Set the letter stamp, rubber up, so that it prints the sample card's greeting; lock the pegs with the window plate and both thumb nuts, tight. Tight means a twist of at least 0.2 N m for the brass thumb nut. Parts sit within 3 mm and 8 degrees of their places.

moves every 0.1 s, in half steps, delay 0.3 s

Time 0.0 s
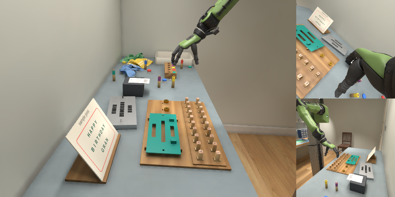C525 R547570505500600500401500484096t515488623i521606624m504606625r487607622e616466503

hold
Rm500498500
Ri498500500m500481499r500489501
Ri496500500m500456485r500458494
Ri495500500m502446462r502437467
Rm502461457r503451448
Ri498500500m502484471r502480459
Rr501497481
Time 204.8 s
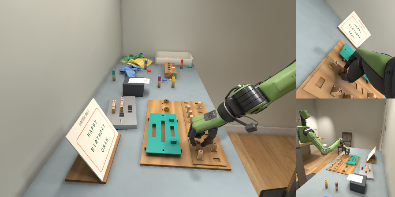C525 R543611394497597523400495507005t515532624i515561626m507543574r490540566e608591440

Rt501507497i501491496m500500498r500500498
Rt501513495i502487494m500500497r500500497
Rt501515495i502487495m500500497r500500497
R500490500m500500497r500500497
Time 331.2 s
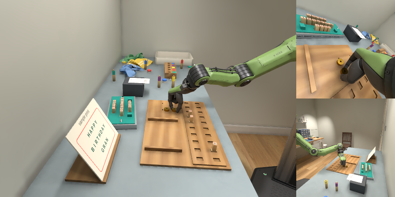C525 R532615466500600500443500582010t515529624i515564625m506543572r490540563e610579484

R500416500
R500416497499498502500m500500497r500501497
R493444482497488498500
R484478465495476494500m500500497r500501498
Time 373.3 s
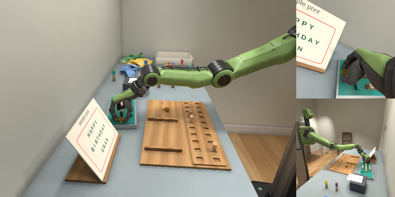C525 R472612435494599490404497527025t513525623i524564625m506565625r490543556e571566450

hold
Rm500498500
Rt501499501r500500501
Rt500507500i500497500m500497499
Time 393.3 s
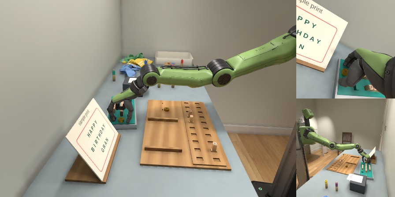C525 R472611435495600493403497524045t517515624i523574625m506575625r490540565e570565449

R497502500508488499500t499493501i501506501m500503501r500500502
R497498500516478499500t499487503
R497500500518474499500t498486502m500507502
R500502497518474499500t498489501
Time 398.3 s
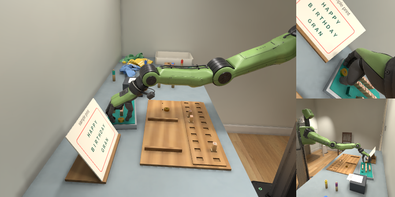C525 R472611435495598517401497486039t515521625i524574625m506574625r490540566e570563447

hold
Rt500496500
hold
hold
hold
Rt500496500
hold
hold
Rt500495500
hold
Rt500495501
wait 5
R503504500497504500500
R502506501490514500500
R500506503484522498500
R500506503481526498500
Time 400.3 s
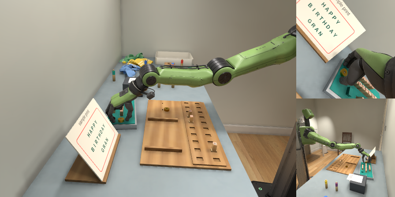C525 R472611435494598517401497486039t515520624i524574625m506574625r490540566e570563447

R500506500482526501500t502494501
R501506498482526501500t504494501
R501506498482526501500
R503506500480528503500
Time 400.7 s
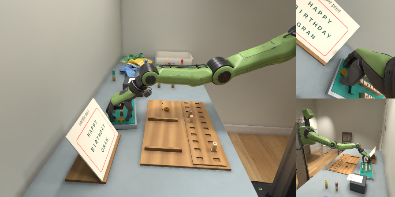C525 R472611435497600507400497502039t512520624i524574625m506574625r490540566e569562448

R503506500485524503500t504496500
R502506501t503498500
R500506500497504500500t503499500
hold
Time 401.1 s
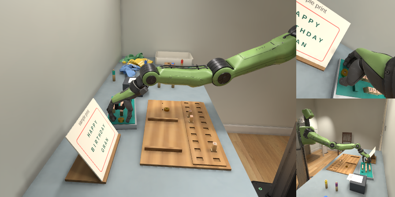C525 R472611435496600494402497521042t514517625i524574625m506574625r490540566e570564449

Rt503501500
hold
Rt503502500
hold
Rt502503500
Rt502503500
Rt502504500
Rt501504500
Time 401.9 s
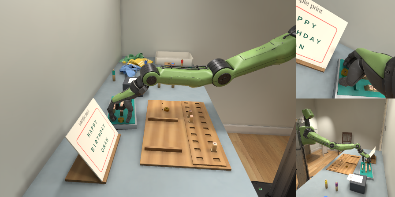C525 R472611435495600492403497524042t516517624i524574625m506574625r490540566e570565449

hold
hold
Rt501503500
Rt500504500
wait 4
Rt499502499
hold
hold
Rt499501500
hold
hold
R499502502507490500500t499500500
R499502502514480498500
R500502500518474496500
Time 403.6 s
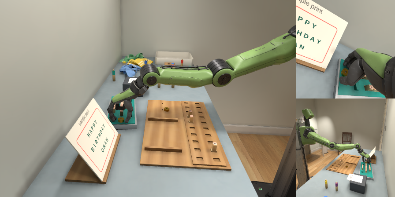C525 R472611434495600492403497524038t516521624i524574625m506574625r490540566e570565449

R501502498518474499500
R500502497518474499500t498499500
R500502497518474499500t498498501
R501502496519474502500
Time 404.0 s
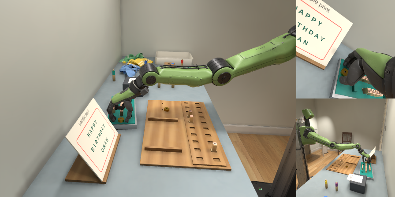C525 R472611435497600500401497512038t516521624i524574625m506574625r490540566e570563448

R501502496518476503500
R501504498512486501500t499498500
hold
Rt499497500
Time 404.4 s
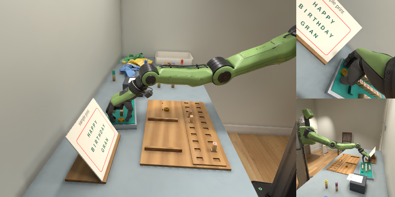C525 R472611435496599513400497493038t515521625i524574625m506574625r490540566e570563447

R500504500500500500500
Rt499496500
hold
Rt499498500i500497500m500496500
Rt500499500i500496500m500495500
Ri500496500m500495500
Ri500496500m500495500
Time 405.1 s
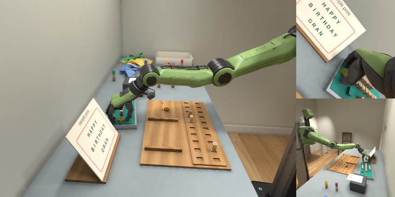C525 R472611435494598518401497486038t515521624i524574625m506574625r490540566e570564447

Ri500496500m500495500
Ri500496500m500495500
Ri500496500m500495500
Ri500496500m500495500
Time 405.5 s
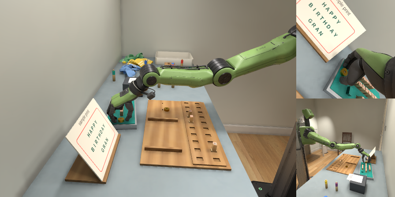C525 R472611435494598518401497486033t515521624i524569625m506568625r490540566e570564447

Ri500495500m500495500
Ri500495500m500500499
Ri500495500m500501499
Ri500495500m500501500
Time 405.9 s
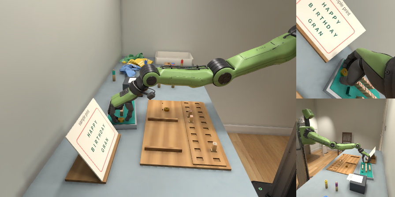C525 R472611435494598518401497486028t515521624i524565625m506562625r490540566e570564447

Ri500494499
Rt500508499i499496498m500497499
Rt501520496i498491496m499492496r500500498
Rt503530491i497486494m499487494r500500497
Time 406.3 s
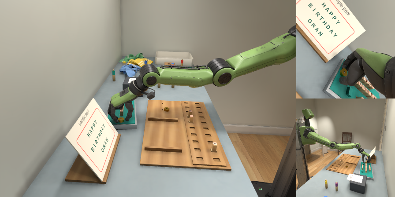C525 R472611435494598518401496486027t515520624i524561626m506562625r490540566e570564447

Rt503528490i497485494m499487494r500500497
Rt503529490i497483494m500486494r500500497
Rr500500497
Rr500500497
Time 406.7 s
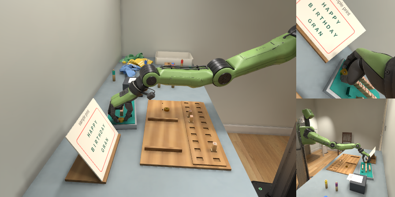C525 R472611435494598518401496486018t515527623i523559625m506560624r490540564e570564447

R502504501498502499500r500500497
R502504501493510500500
R500504503486520499500r500501498
R500504503481526498500
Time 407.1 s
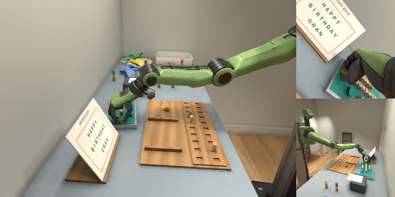C525 R472611435494598517401496486017t515527624i523559625m507560625r490540560e570564447

R500502503481526498500
R500504503482526501500t505529489r500501499
R502504504482528501500
R502504504482528501500
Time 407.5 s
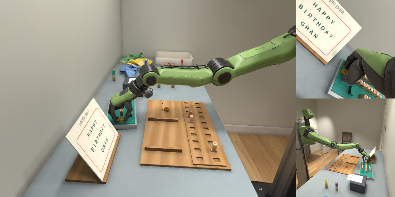C525 R472611435496599509400496498017t513527624i523558625m507560625r490541558e570563448

R500504503483526502500t509529489m498484492r500501499
R502504501489516501500
R502504501
Rt512529490
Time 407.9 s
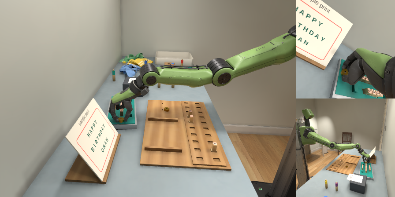C525 R472611435496600497401496517017t510528623i523558625m507561625r490542557e570564449

hold
hold
hold
hold
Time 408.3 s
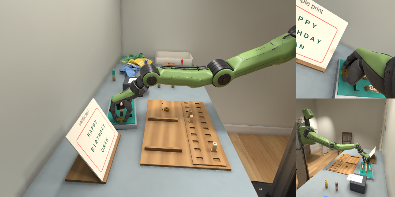C525 R472611435495600493403497523016t510528623i523557625m505560625r490543556e570565449

Rt506515496i499492497m500492497
Rt499500500i500499500m500499500
Rt500499500i500502500m500501500
Rt501498500i499503500m500502500
Rt501497500i499504500m500503500
Rt502492500i500511500m500508500r500499502
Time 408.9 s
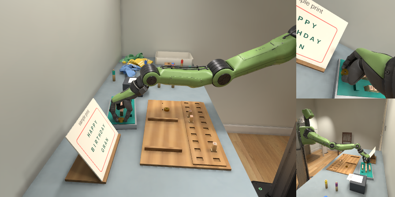C525 R472611435495600493403497523019t510526624i524559626m505561625r490543556e570565449

Rt504489501i500515500m500511500r500499505
Rt505489501i501510500m501509500r500499505
Rt505491501r500499506
Rr500499505
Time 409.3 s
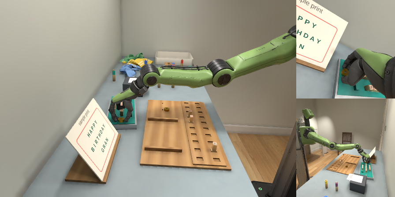C525 R472612435495600493403497523030t511523623i523567626m505568625r490542557e570565449

Rr500499504
Rt502498501
hold
Rt501499501
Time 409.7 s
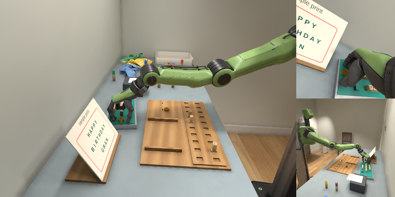C525 R472611435495600493403497523045t516515624i524574626m506574625r490541564e570565449

R500504500499502502500t501500500
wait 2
R500484500t501491500i500508500m500509501
R502462501500502500500t501490500
R506438505499508502500t499495500m500506500
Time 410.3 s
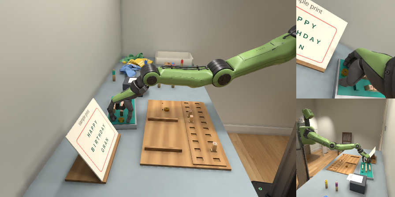C525 R472611435495600492403497524045t516515625i524574626m506574625r490540566e570565449

R516430512495514504500t499502500
R532440524495520504500t499504500
R546454535496524502500
R560468546499528502500
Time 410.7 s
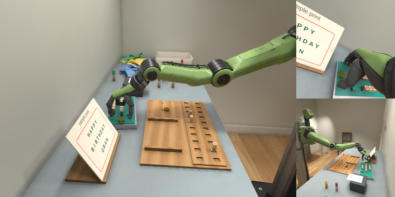C525 R472604435494600492404497526061t516507625i524582626m506583626r490540566e570566450

R569476551500530500500
R579486558500534500500
R584492562503536500500
R585498563504536498500
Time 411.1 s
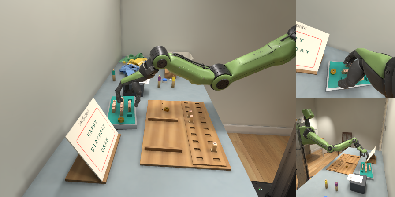C525 R481594442490599491410495542057t515510625i524582626m506583625r490540566e574573459

R580498559505534496500
R576500556506532495500
R563500549506528495500
R537500531505518496500
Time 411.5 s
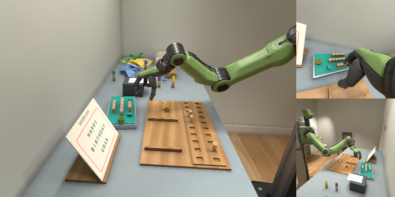C525 R498592454488599495423493563057t515510625i524582626m506583625r490540566e581581473

R513500513
hold
hold
hold
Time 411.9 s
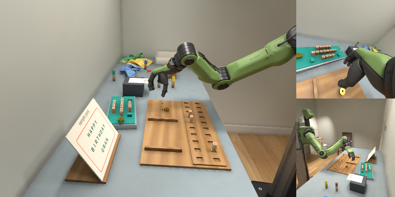C525 R511592464489599502436492576057t515510625i524582626m506583625r490540566e585582482

hold
B496500501
B483500505
B469500510
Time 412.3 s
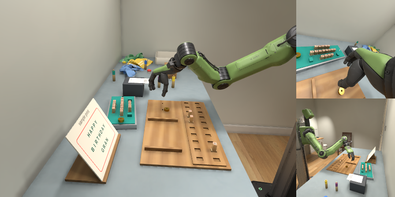C525 R511592464490599502436492577057t515510625i524582626m506583625r490540566e585582482

B462499515
B467499515
B480499509
R494506495
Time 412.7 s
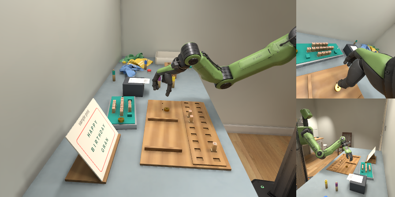C525 R517592468490599502436492576057t515510625i524582626m506583625r490540566e590582485

hold
hold
hold
hold
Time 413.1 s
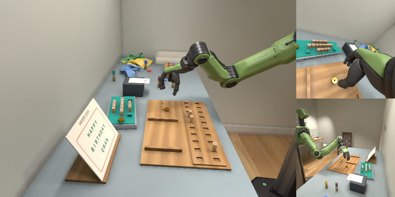C525 R523592467490599502434492574057t515510625i524582626m506583625r490540566e596582487

hold
hold
hold
hold
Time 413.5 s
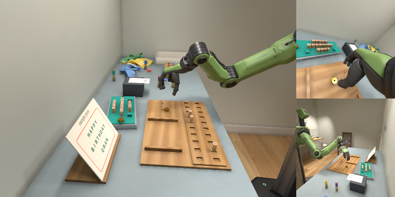C525 R523592468490599502434492575057t515510625i524582626m506583625r490540566e596582487

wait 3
Ri500502500
Rt500495501i498507501m499490497
Rt500487500i495515500m499470480
Rt500481499i494517499m500465462
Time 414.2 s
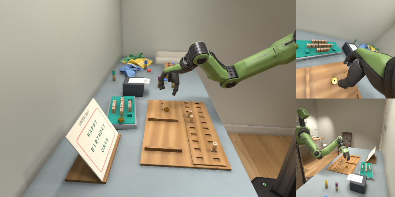C525 R523592468490599502434492575057t515510625i524582626m506583625r490540566e596582488

Rt500483498i494515497m500476460
Rm501491475
hold
Rm500499494
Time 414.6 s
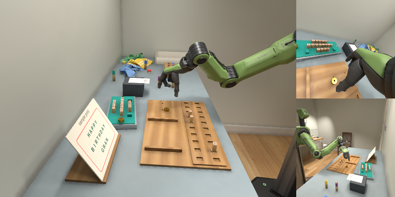C525 R523592468490599502434492575066t515494625i518601625m505548595r490540566e596582488

Rm500500496
hold
hold
hold
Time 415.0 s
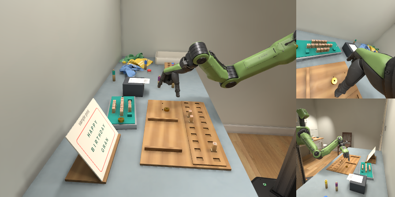C525 R523592468490599502434492575071t515488623i516604624m506543576r490540566e596582488

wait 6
R498532499499500494500t499509501i499496501
R498564499500500490500t499517501i499488501
R498580499500500487500t500515501i500488501
R497572500500502487500t500513500i500491499
R498560499497502490500t500514500i500492499
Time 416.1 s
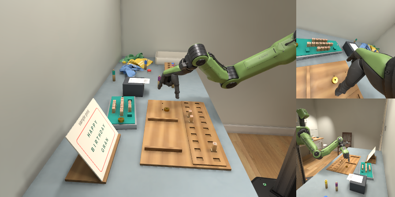C525 R523596468492600501434494575063t515493624i515600626m506543575r490540566e597582487

R498550499t500514500i500490500
R500540500t500505500i500488500
R500528500t500502500i500494500
R500514500t500502500i500495500
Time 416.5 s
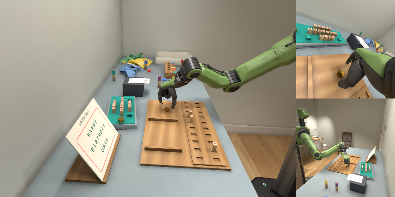C525 R523610468500600501434500575037t515513624i515586625m506543575r490540566e599586485

Ri500497500
R501502498500500500500t500501500i500497500m500500499
Rt501511498i501486498m500500498r500500499
Rt502522495i503476494m500500497r500500497
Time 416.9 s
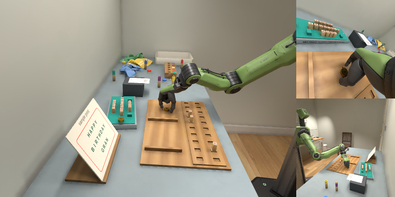C525 R523615468500600500434500575027t515518624i515577626m506543575r490540566e601588485

Rt502522495i503477494m500500497
Rt499491502i498510502m500500502r500500502
Rt499489502i498513502m500500502
Rt500488502i498514502m500500502
Rt500492501i499510501
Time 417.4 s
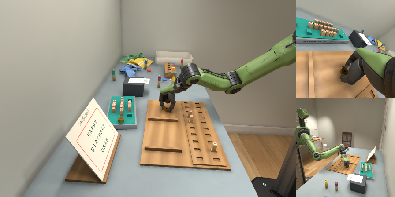C525 R523616468500600500434500575010t515528623i517564623m506543572r490540563e601588485

Rt500506500i499498500
Rt500510499i500494499
Rt500510499
Rt500507499i500494500
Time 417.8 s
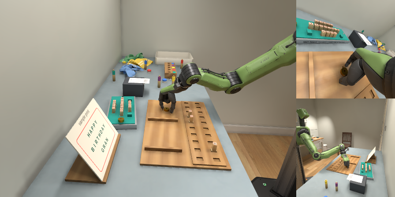C525 R523615467500600500434500575029t515516625i515576626m506543574r490540566e601588485

Rt500505500
Ri500495500
Rt500504500i500494500
Rt500505500i500494500
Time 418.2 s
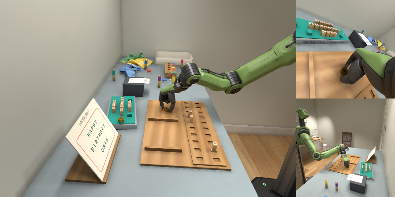C525 R523615467500600500434500575017t515525624i515571625m506543574r490540566e601588485

Rt500505500i501494500
Rt501503499i501495499
Rt501508497i502489497m500500498r500500498
Rt501513495i502484495m500500497r500500497
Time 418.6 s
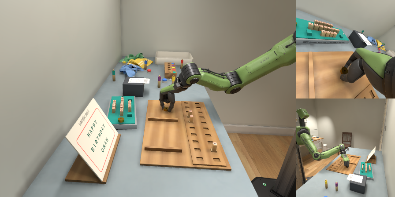C525 R523615468500600500434500575011t515529625i515568626m506543574r490540566e601588485

R500500500500500500500t501514495m500500497r500500497
R500484500502500501500t501515496m500500497r500500497
R500464500502500504500m500500497r500500497
R501442498501500506500m500500497r500500497
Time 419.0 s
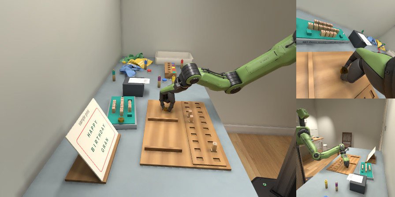C525 R523615468500600500434500575009t515530624i515566626m506543572r490540565e601588485

R501428498502498507500t502514496m500500497r500500497
R501416498502498507500
R498416496501498508500m500500497r500501497
R491446478499490502500
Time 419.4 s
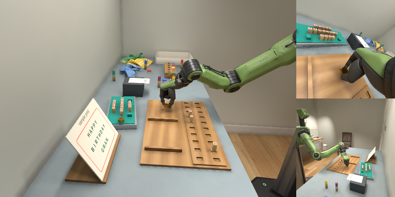C525 R523609468498600501434498575009t515530624i515565625m506543568r490540561e600587486

R482480458495482494500
R477498444496476489500m500501498r500501499
R475500440495476491500
R479500439495476491500
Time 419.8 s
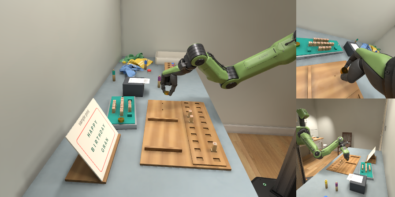C525 R522593466493600501432495573009t515530624i515565625m506543565r490541557e596582485

R482498435495474494500
R483498434495474494500
R483500431495474494500
R484500429496472495500
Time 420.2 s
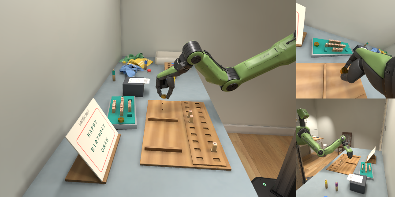C525 R517593454501600496420503560010t515530624i515565625m506544563r490542556e592581474

R486500426495472496500
R489498426497472498500
R491498423497472498500
R493498421497472498500
